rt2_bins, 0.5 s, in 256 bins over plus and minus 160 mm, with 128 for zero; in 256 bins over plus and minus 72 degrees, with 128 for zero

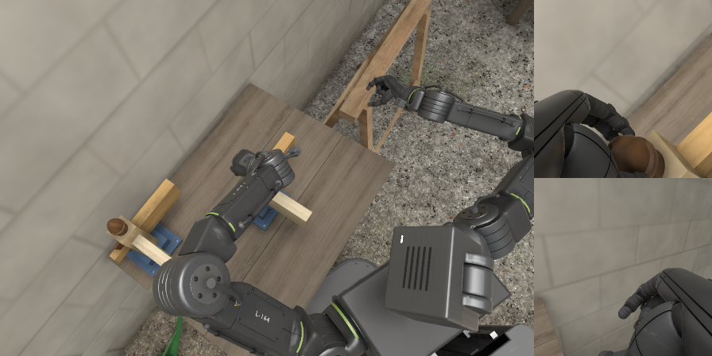R 522 -291 236, 42 49 -77, 85 -51 14, 23, tips 12 15 104, 13 64 105, 6 37 62, -8 33 55, -18 33 50. L 497 117 270, 0 0 -100, -96 -30 0, 32, tips 14 -14 105, 21 -59 106, 5 -59 105, -8 -34 49, -18 -34 44. Base. Camera 142 232 1147, 33 -15 -93, -53 -85 -6

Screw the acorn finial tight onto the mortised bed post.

0 128 128 128 128 128 128 182 128 128 128 128 128 128 128 128 128 128 128 128 128 128 128 128 128 128 128 128 83 199 128 128 128 128 128 128 128 128 128 128 127 127 128 128 128 128 128 128
